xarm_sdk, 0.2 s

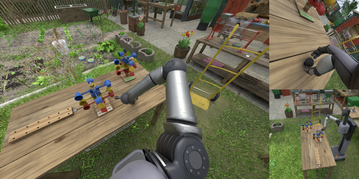R 449 -245 35, 0 0 -100, 48 -88 0, 39, tips 13 14 104, 20 66 105, 6 65 105, -8 34 56. Base. Head -33 50. Camera 116 -44 645, 54 -35 -77, -54 -84 0
arm.set_servo_cartesian([449.1, -245.2, 34.6, 179.8, 0.1, 28.6])
arm.set_gripper_position(413)
arm.move_thumb(12.7, 14.1, 104.3)
arm.move_index(20.1, 66.3, 105.4)
arm.move_middle(5.6, 65.4, 105.0)
arm.move_ring(-8.2, 33.6, 55.8)
base.move(0.0, 0.0, 0.0)
head.move(-33.0, 49.9)

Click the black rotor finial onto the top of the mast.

arm.set_servo_cartesian([449.0, -245.6, 28.8, 180.5, -0.1, 28.6])
arm.set_gripper_position(432)
arm.move_thumb(12.6, 12.0, 104.5)
arm.move_index(20.1, 66.4, 105.5)
arm.move_middle(5.6, 65.7, 105.1)
arm.move_ring(-8.3, 33.7, 56.2)
head.move(-32.9, 49.9)
